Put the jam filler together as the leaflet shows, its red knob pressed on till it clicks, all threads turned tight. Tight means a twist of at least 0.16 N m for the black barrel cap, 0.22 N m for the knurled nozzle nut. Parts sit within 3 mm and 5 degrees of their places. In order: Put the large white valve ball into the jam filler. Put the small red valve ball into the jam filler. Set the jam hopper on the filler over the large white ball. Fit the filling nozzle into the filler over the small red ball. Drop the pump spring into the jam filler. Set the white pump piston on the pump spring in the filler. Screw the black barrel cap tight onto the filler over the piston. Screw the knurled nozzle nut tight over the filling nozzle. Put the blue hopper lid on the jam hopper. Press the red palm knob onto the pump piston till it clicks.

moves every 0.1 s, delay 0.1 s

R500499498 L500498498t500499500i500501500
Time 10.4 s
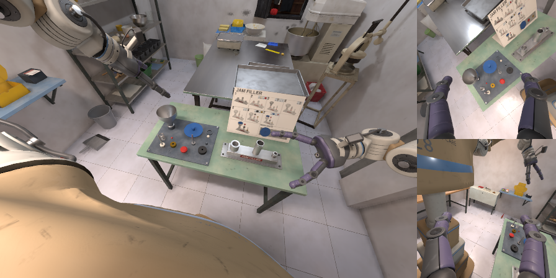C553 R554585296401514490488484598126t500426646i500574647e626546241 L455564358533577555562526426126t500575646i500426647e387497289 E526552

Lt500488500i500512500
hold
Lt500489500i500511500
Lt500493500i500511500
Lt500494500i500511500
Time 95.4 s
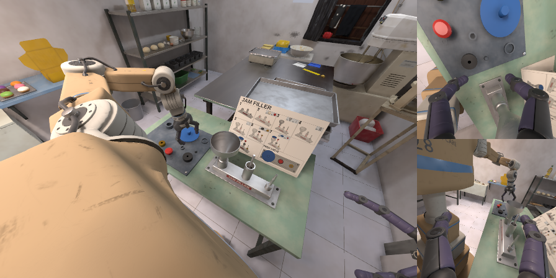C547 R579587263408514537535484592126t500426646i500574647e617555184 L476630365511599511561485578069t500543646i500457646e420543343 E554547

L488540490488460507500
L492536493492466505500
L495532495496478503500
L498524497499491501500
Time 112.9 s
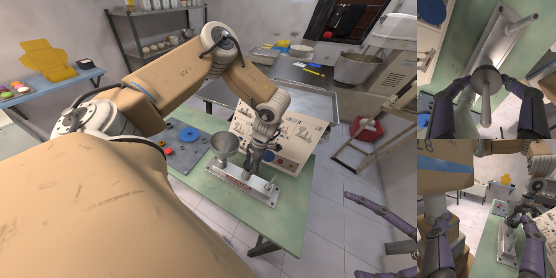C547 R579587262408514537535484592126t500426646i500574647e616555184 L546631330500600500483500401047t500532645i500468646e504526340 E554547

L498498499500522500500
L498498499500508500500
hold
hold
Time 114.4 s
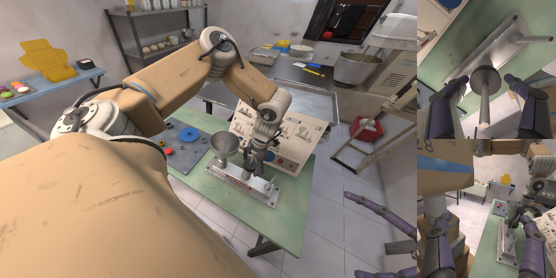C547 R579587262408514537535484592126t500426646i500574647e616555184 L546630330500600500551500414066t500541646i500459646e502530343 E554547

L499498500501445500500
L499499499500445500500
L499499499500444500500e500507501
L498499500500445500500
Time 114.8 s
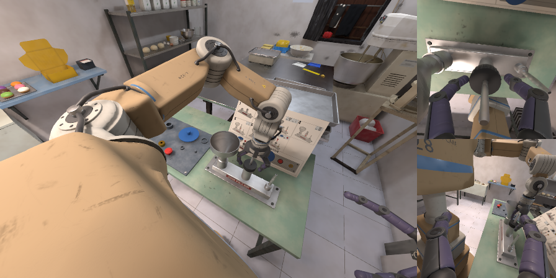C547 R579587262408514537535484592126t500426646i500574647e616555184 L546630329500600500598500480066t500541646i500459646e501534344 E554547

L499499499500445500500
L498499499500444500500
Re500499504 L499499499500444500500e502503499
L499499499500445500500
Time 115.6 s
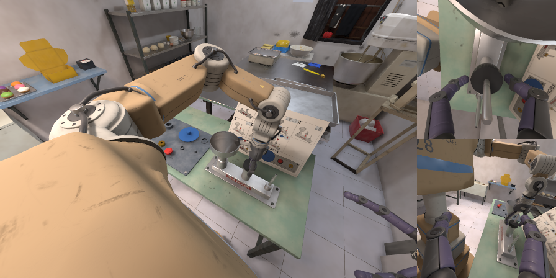C547 R579587262408514537535484592126t500426646i500574647e616555184 L546631330500600500510500599066t500541646i500459646e500537345 E554547

L497498500500460500500e500501500
L497499500500477500500
L499499500500492500500
hold
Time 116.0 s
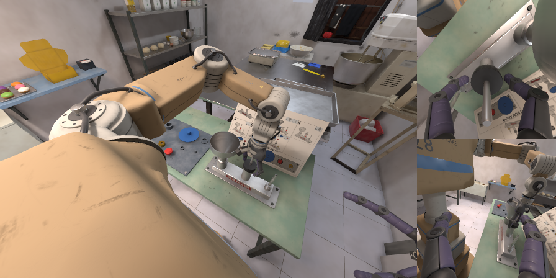C547 R579588262408514537535484592126t500426646i500574647e616555184 L546631330500600500463500593066t500541646i500459646e500538345 E554547

hold
Lt500495500i500505500
L499498499500501500500
Lt500495500i500505500
L499498500500501500500t500495500i500505500
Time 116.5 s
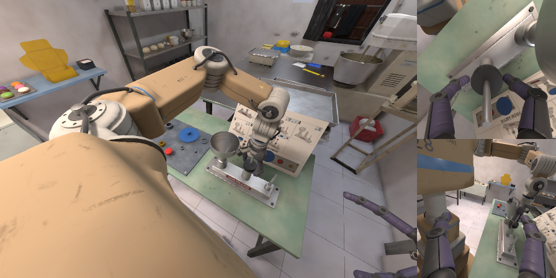C547 R579588262408514537535484592126t500426646i500574647e616555184 L546631330500600500463500593058t500537646i500462646e500538345 E554547

Li500505500
L498499499500503499500t500501500i500505500
L498499499500514499500t500497500i500505500
L499499499500527500500t500488498i500517497
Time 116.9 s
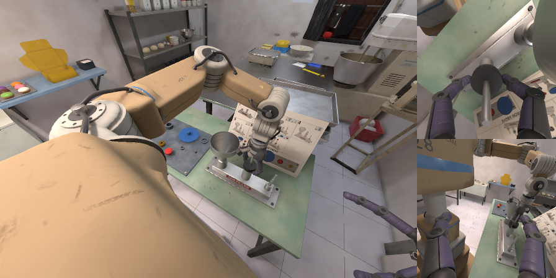C547 R579588262408514537535484592126t500426646i500574647e616555184 L546631330500600500468501595053t500536646i500466646e499538345 E554547

L499499499500541500500t500479495i500528491
L499499499500550500500t500478494i500532489
L499499499500555500500t500476493i500533488e506489495
L499498499500556500500
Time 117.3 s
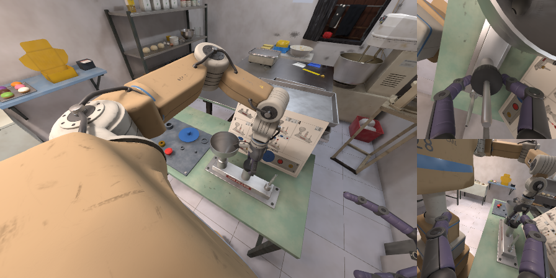C547 R579588262408514537535484592126t500426646i500574647e616556184 L546631330500600499531501595048t500533646i500468646e501534344 E554547

L499498499500555500500
L499498499500555499500
L499498499500556499500
L499498499500556500500
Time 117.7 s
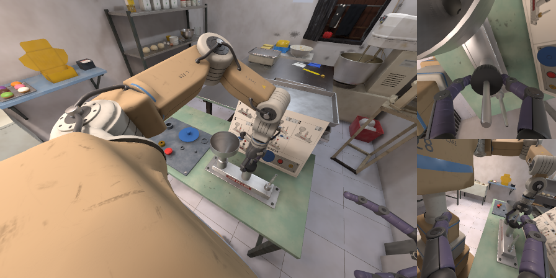C547 R579588262408514537535484592126t500426646i500574647e616555184 L546631330500600500591500541048t500533646i500468646e502530343 E554547

L499498499500556500500
L499498499500556500500e503496497
L499498499500556500500e502503499
L499498499500555500500
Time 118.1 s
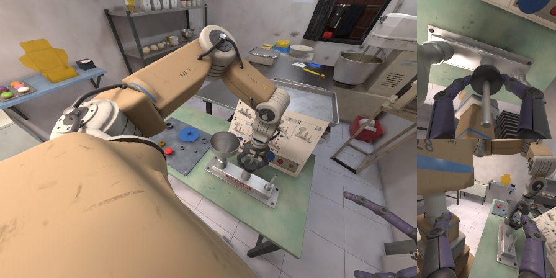C547 R579587262408514537535484592126t500426646i500574647e616555184 L546631330499600500591500459048t500533646i500468646e503528342 E554547

L499498499500556499500e500501500
L499498499500556499500
L499498499500555500500e502502499
L499498499500555500500
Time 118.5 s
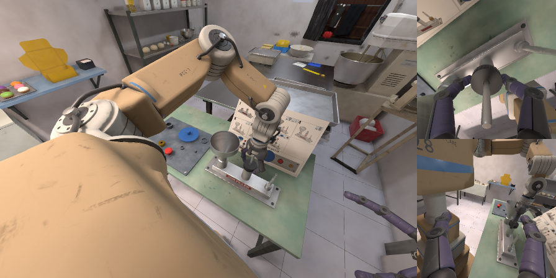C547 R579587262408514537535484592126t500426646i500574647e616555184 L546630330500600500531500405048t500533646i500468646e503528342 E554547

L499498499500548500500
L499498499500541500500
L499498499500523500500
L499498499500508500500
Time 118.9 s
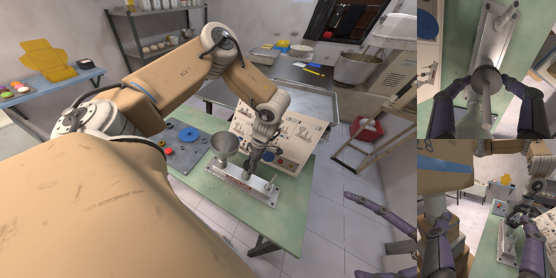C547 R579587262408514537535484592126t500426646i500574647e616555184 L546631330500600500467500406048t500533646i500468646e504526340 E554547

hold
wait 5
L499497498
hold
hold
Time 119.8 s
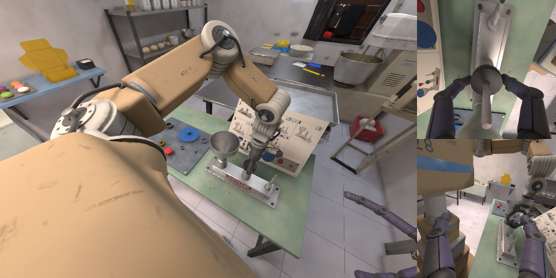C547 R579587262408514537535484592126t500426646i500574647e616555184 L546631329500600500464500407048t500532646i500468646e504526340 E554547

Lt500488497i500517496
Lt500501500i500501500
L500498498500499500500t500502500i500498500
L500498498500497500500t500504500i500497500
L500498498500486500500t500508500i500493500
L500499499500473500500i500493500
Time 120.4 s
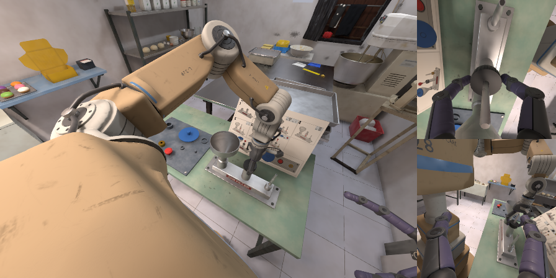C547 R579587262408514537535484592126t500426646i500574647e616555184 L546630329500600500468500405055t500535646i500464646e504526340 E554547

L499499500500459500500i500494500
L498499500500449500500i500498500
L498499500500446500500
L499499500500445500500
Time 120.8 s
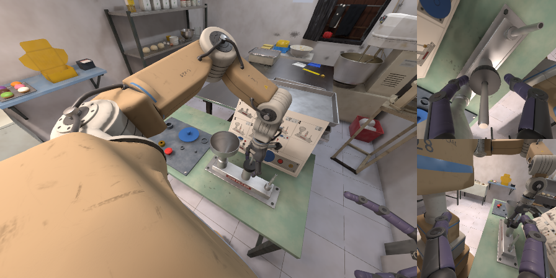C547 R579587262408514537535484592126t500426646i500574647e616555184 L546630329500600500531500405067t500542646i500458647e502531342 E554547

L499498500501444500500
L498499499501445500500
L499499499500444500500
L499499499500444500500
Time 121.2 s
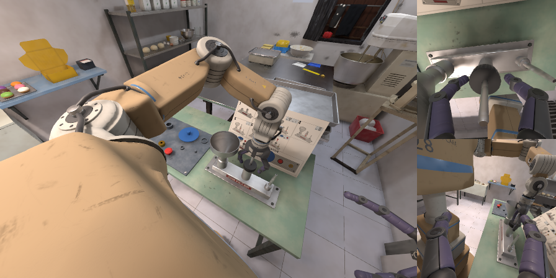C547 R579587262408514537535484592126t500426646i500574647e616555184 L546631329500600500592500460067t500542646i500458647e501535344 E554547

L498499499500445500500e499508500
L499499500500443500500
Re500498503 L499498499500445500500e502500498
L499498499500444500500
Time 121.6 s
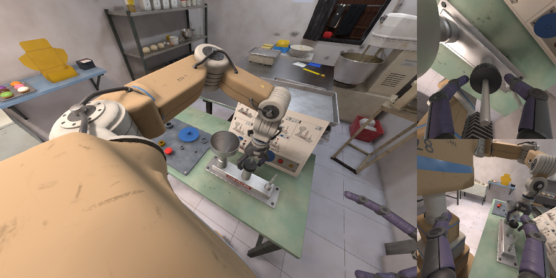C547 R579587262408514537535484592126t500426646i500574647e616555184 L546630329500600499591500541067t500542646i500458647e500537345 E554547

L499498499500444500500e502498499
L498500500500445500500
L499499499500445500500e502500499
L499499499500445500500
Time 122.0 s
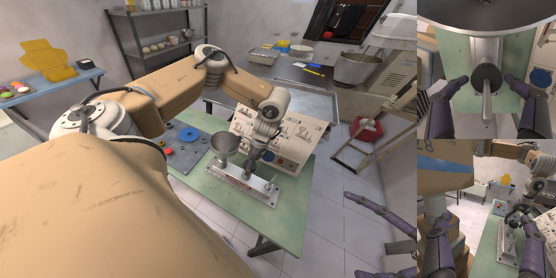C547 R579587262408514537535484592126t500426646i500574647e616555184 L546631329500600500530500595067t500542646i500458647e500538345 E554547

L499498500500452500500e501502500
L497498501500460500500e501496499
L497498500500477500500
L498498499500492500500
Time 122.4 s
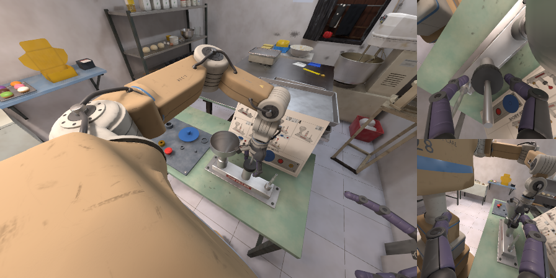C547 R579587262408514537535484592126t500426646i500574647e616555184 L546630330500600500466500594067t500542646i500458647e500537345 E554547

hold
hold
Lt500495500i500505500
L499499499
L499499499500501500500t500495500i500505500
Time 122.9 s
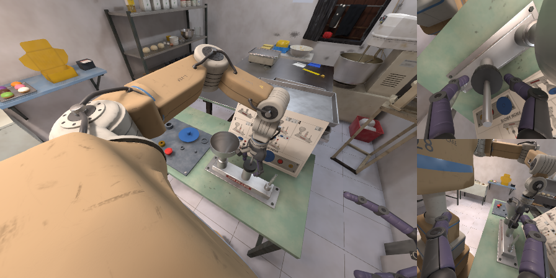C547 R579588262408514537535484592126t500426646i500574647e616555184 L546631330500600500463500593060t500538646i500461647e500537345 E554547

Lt500495500i500505500
L499499500500501500500t500495500i500505500
L499499500500503500500t500501500i500505500
L499499499500513500500t500501500i500501500
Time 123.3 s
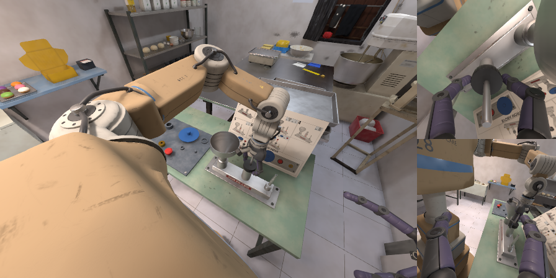C547 R579588262408514537535484592126t500426646i500574647e616555184 L546631330500600500466500594053t500535646i500465647e500537345 E554547

L499498499500526500500t500492499i500512498
L499498499500541500500t500482497i500524494e503492498
L499499499500551500500t500476494i500533489
L499499499500555500500i500531489
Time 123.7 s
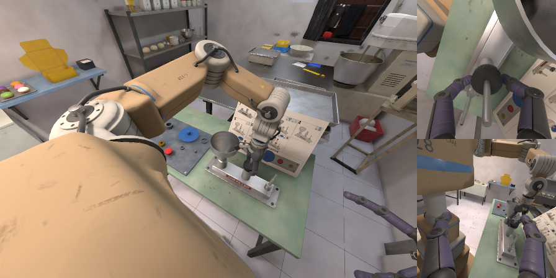C547 R579587262408514537535484592126t500426646i500574647e616555184 L546630330500600500521500598048t500533646i500469646e501534344 E554547

L499499499500556500500t500476493i500533489e505489495
L499499499500556500500
L499498499500556500500
L499498499500555500500
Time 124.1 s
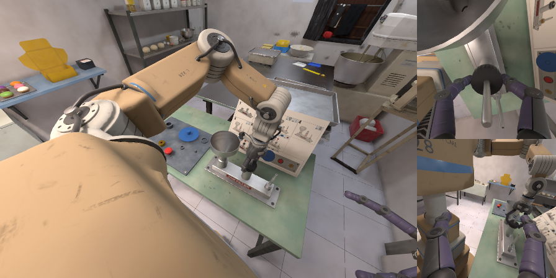C547 R579587262408514537535484592126t500426646i500574647e616555184 L546630330500600500587500550048t500533646i500469646e502529342 E554547

L499499499500555500500e504497497
L499499499500556500500
L499498499499556500500e501502500
L499498499500555500500
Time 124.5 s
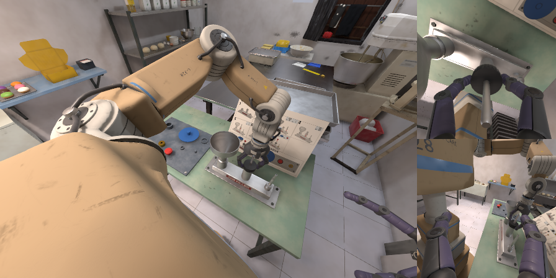C547 R579587262408514537535484592126t500426646i500574647e616555184 L546631330499600500595501469048t500533646i500468646e503528342 E554547

L499499499500556499500e500501500
L499499498500556500500e501503500
L499498499500556500500e501503500
L499499499500555500500
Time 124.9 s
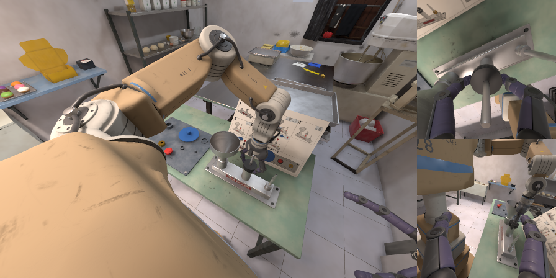C547 R579587262408514537535484592126t500426646i500574647e616555184 L546631330500600500541500409048t500532646i500468646e503528342 E554547

L499499499500555500500
L499498499500549500500
L499498499500540500500
L499499499500523500500
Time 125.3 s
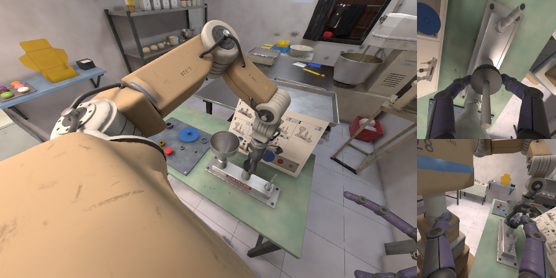C547 R579587262408514537535484592126t500426646i500574647e616555184 L546631330500600501471501404048t500532646i500468647e504525340 E554547

hold
L499498499
L499498499499500500500
hold
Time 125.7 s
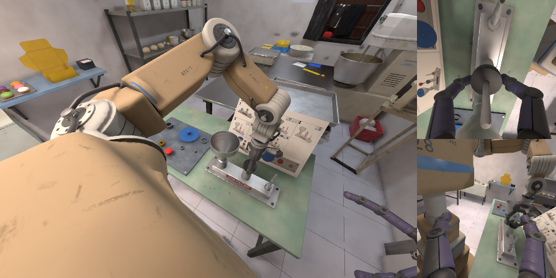C547 R579587262408514537535484592126t500426646i500574647e616555184 L546631330500600500464500407048t500532646i500468646e504525340 E554547

L499498499500500500500
Lt500483495i500526492
Lt500494499i500509498
Lt500501500i500499500
L500498498500499500500t500503500i500497500
L500499498500497500500t500505500i500496500
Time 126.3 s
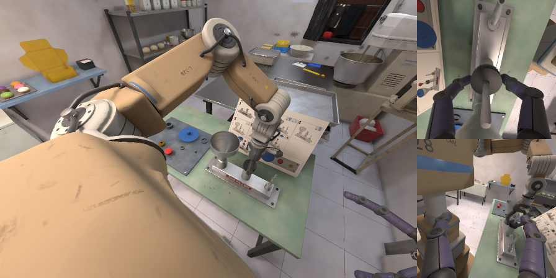C547 R579587262408514537535484592126t500426646i500574647e616555184 L546631329500600500464500407052t500534646i500465647e504525340 E554547

L500499498500486500500t500509500i500492500
L499499499500473500500t500507500i500492500
L499499500500460500500t500504500i500495500
L499499500500449500500i500499500
